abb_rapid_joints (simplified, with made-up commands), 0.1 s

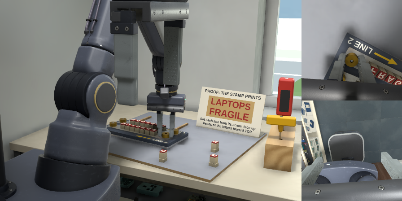R joints -24 11 13 90 -18 92 38, 364 -98 337, 0 0 -100, 0 -100 0, 110. L joints 79 10 -2 115 -5 36 -154, 112 546 46, 0 0 -100, -97 -24 0, 24. Torso joints 528. Base. Camera 553 -505 427, -41 88 -24, 90 43 1
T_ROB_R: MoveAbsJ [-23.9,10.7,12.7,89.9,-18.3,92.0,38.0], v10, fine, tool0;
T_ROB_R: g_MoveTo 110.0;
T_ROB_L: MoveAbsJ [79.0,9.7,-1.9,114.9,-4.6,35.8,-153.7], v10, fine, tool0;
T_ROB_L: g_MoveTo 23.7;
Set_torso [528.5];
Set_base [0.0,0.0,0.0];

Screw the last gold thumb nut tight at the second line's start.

T_ROB_L: MoveAbsJ [79.9,9.7,-1.0,114.8,-5.0,36.0,-160.7], v40, fine, tool0;
T_ROB_L: g_MoveTo 34.7;
